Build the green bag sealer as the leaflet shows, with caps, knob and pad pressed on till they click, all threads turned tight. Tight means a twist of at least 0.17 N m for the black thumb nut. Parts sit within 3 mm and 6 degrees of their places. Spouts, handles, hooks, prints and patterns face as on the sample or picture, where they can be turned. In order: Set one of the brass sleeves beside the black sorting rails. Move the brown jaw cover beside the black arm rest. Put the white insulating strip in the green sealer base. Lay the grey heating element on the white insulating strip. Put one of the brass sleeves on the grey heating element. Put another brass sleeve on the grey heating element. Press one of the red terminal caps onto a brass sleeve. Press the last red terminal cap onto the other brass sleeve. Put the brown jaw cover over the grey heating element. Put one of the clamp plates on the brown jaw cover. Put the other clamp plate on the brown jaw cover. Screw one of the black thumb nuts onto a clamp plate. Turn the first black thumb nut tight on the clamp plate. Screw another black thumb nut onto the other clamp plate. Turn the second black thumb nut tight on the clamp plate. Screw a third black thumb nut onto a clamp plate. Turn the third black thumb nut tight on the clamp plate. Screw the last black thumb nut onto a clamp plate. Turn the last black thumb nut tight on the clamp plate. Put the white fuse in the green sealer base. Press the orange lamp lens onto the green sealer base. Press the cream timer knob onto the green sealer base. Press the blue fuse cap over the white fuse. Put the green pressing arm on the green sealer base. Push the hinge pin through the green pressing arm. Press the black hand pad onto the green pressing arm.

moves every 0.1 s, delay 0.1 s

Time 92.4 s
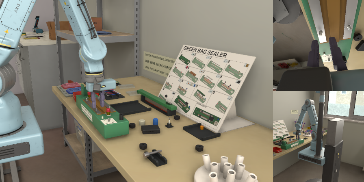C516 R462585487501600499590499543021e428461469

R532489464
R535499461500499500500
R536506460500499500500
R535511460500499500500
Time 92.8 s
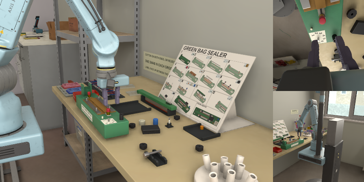C516 R476578471501600499589500545032e429462459

R534514461500499500500
R533517462500498500500
R532522464
R528525468500499500500
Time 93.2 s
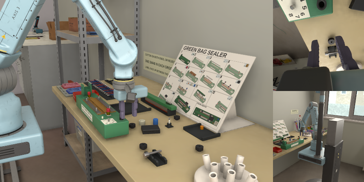C516 R491584454500600499588501547032e440470448

R522526475
R515523484500499499500
R507518493
R502511498
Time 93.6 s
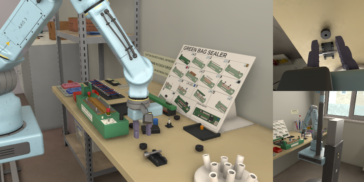C516 R501595442500600499588501548032e450480440

R500504500500500500500
hold
hold
hold
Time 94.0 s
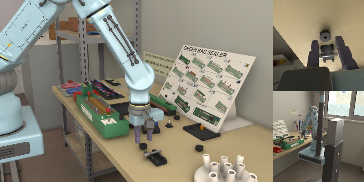C516 R501598442500600499588501548032e452482440

R500504501
R501508501
R501510500
R500509500
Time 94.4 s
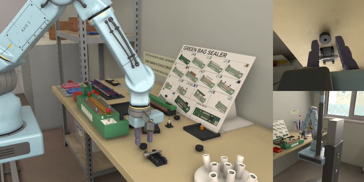C516 R502600442500600499588501548032e453483440

R499507500
R500504501500500500468
R501502501
R502501501
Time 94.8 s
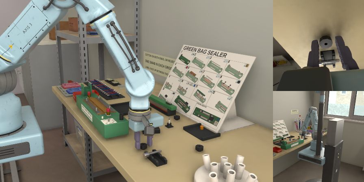C516 R502603442500600499588501548032e455485440

R502500501
hold
hold
hold
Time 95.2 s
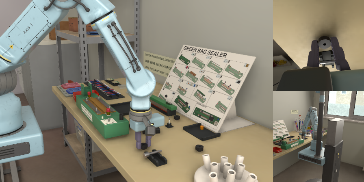C516 R502603442500600499588500548023e455485440

hold
hold
R499492500500499500500
R497482503
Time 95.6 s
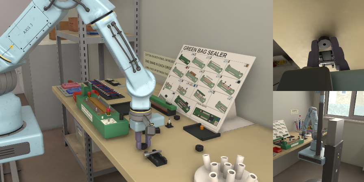C516 R502602442500600499587501549023e455485440

R490473511500497500500
R481469520500494500500
R473470529500493500500
R469475534500493500500
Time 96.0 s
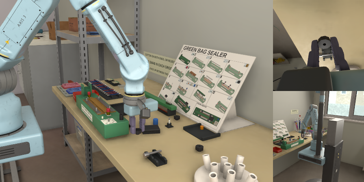C516 R498592447500600499585500553023e447477443

R467481536500493501500
R466485537500493501500
R465487539500493500500
R465490539500493500500
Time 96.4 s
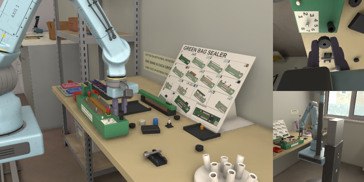C516 R482582465500600499578500563023e436466452

R464494538500493501500
R465497537500493501500
R470501533501493500500
R476506527501494500500
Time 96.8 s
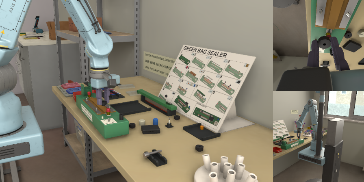C516 R466580482501600499570500571023e427461461

R484509517500496501500
R493510508500498500500
R498507502
hold
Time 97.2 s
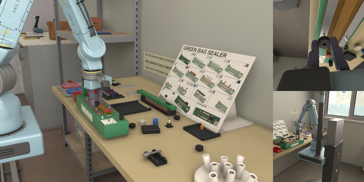C516 R460584489500600499566500575023e427461466

hold
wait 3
R500501500
R501503500
R501504500
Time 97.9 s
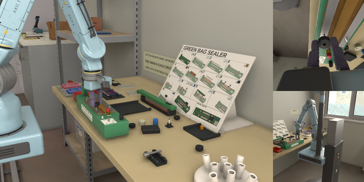C516 R460584488501600499567500575023e428461466

R500505500
R499505500
R500504500
R500503500
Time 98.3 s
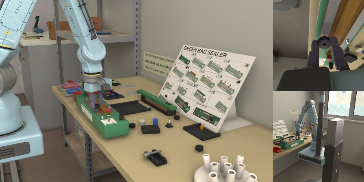C516 R460586488501600499567500575023e430462467

R500503500
R500502500
hold
hold
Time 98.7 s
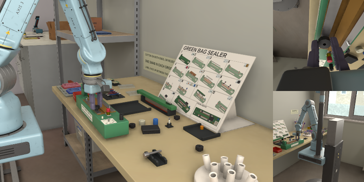C516 R460587488501600500567500575023e431463468

R499501502500524500500
R497501504500548500500
R498501506500556500500
R499501506500557500500
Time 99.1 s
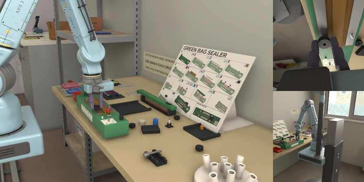C516 R460587490501600500593500537023e430462471

R500501506500557500500e495499522
R501501506500557500500
R502501506500557500500
R503501505500557500500
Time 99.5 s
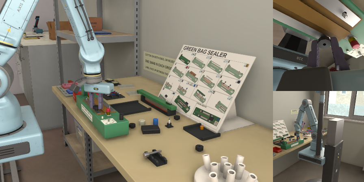C516 R460587492500600499593499464023e427462480

R504501504500556500500
R505501503500556500500
R505501502500557500500
R506501501500558500500
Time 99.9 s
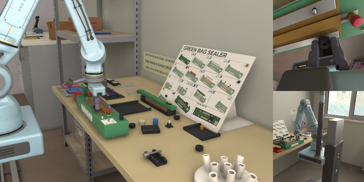C516 R462587493500600500523499403023e426462487

R506501500500558500500
R505501499500556500500
R505501498500557500500
R504501497500557500500
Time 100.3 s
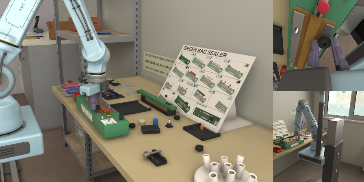C516 R464587493500600500441500419023e425464494

R503501496500556500500
R502501495500557500500
R501501495500558500500
R500501495500557500500
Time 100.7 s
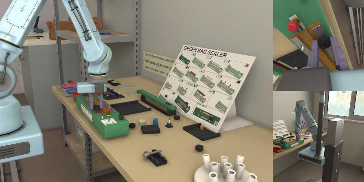C516 R465587491500600500400500492023e423466502

R498501495500557500500e495511526
R497501496500557500500
R496501497500556500500
R495501497500557500500
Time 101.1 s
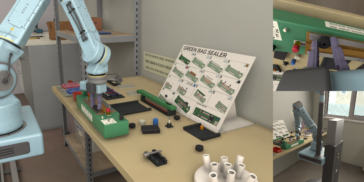C516 R464587489501600500429500571023e421470513

R495501498500557500500
R494501499500557500500
R494501501500557500500
R495501502500552500500
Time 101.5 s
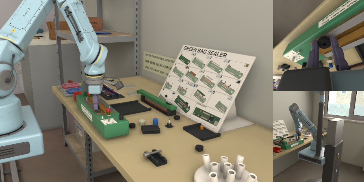C516 R462587488501600500497500600023e418478525

R497501502500532500500
R499501501500511500500
hold
hold
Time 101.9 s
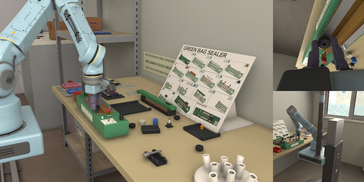C516 R461587488501600500546500589023e416484533

R500501500500499500510
R500501500500499500507
hold
hold
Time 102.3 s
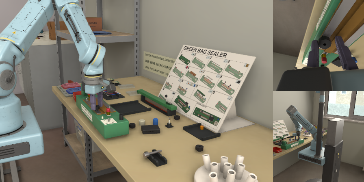C516 R461587488501600500546500589032e416484533

R500500501500496500500
R502500499500476500500
R505499497500455500500
R507499498500446500500
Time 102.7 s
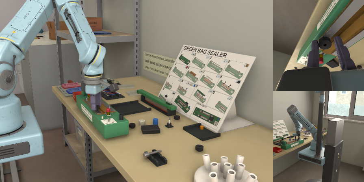C516 R461587488501600500523500597030e417482531

R507500500500445500500
R506500502500444501500
R506499503500444501500
R505499505501444500500
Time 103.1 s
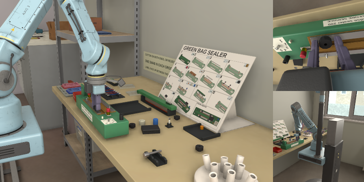C516 R464587488500600499442501581030e420474519

R504500506501445500500
R503500506500445500500
R501500507500445500500
R499500507500445500500
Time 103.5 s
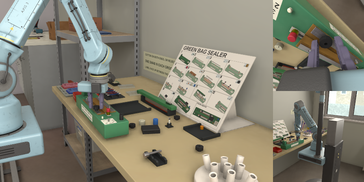C516 R466587490501600500402501520030e423468507

R498500506500445500500
R497500506500445500500
R496500505500445500500
R495500504500445500500
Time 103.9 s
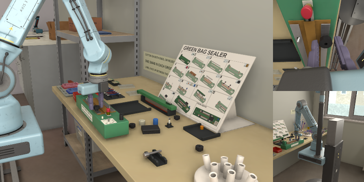C516 R465587493500600500427500432030e424465499

R494500503500445500500
R493500502500445500500
R493500500500445500500
R494500498500445500500
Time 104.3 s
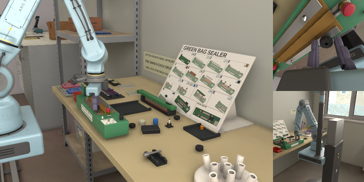C516 R462587494500600500503500400030e425463491

R494500498500445500500
R494500497500445500500
R495500495500445500500
R496500493500445500500
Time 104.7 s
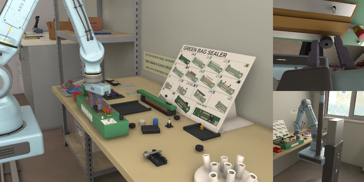C516 R460587493500600500577500437030e427462484

R498500493500445500500
R499500494500445500500
R500500494500445500500
R502500493500445500500
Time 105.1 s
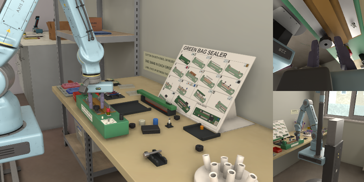C516 R459587490500600499599500516030e428462476

R503500493500445500500
R505500495500445500500
R506500496500445500500
R506500497500445501500
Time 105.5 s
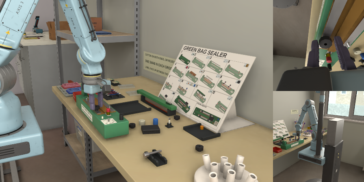C516 R461587488501600499553500585030e431462467

R506500499500448501500
R505500501501459500500
R503500502501474500470
R501500501500488500500
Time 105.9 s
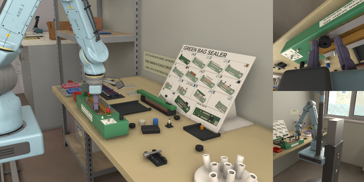C516 R463587487500600500486500599030e434464460

hold
R500501501500500500500
hold
hold
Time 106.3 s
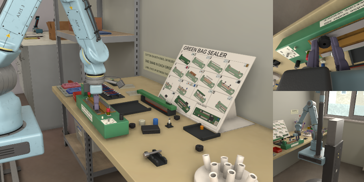C516 R463587488500600500480501598023e435465459

R500501500500505500500
R498501500500525500500
R496501501500547500500
R495501502500557500500
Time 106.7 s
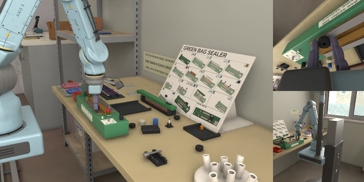C516 R462587488500600500506500600023e434464460

R495501503500558500500
R495501504500559500500e492496524
R496501505500559500500
R497501506500559500500
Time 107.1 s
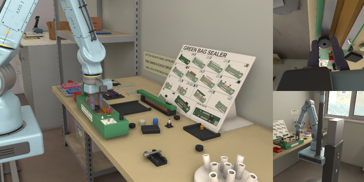C516 R460587489500600500580500559023e431462469

R499501506500559500500
R500501506500559500500
R501501506500558500500
R502501506500559500500
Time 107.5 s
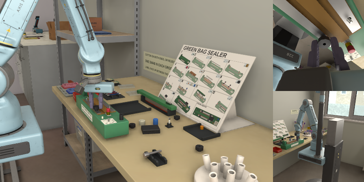C516 R460587491501600500597499476023e428462477

R503501505500560500500
R504501504500559500500
R505501503500558500500
R505501502500559500500
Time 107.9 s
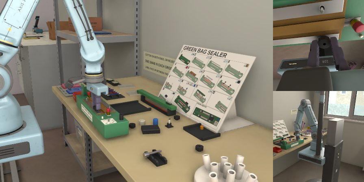C516 R461587493501600499543499410023e426462485

R506501501500560500500
R505501500500559500500
R505501498500559500500
R504501497500559500500
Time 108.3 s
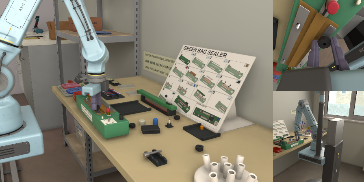C516 R463587493500600499467500406023e425464493

R504501496500559500500
R502501496500559500500
R501501495500558500500
R500501495500558500500
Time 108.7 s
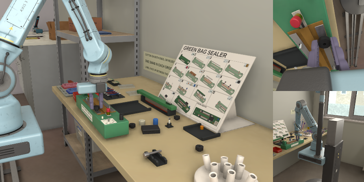C516 R465587491500600500403500477023e424466501

R499501495500559500500e495510526
R498501495500559500500
R497501496500559500500
R496501497500559500500
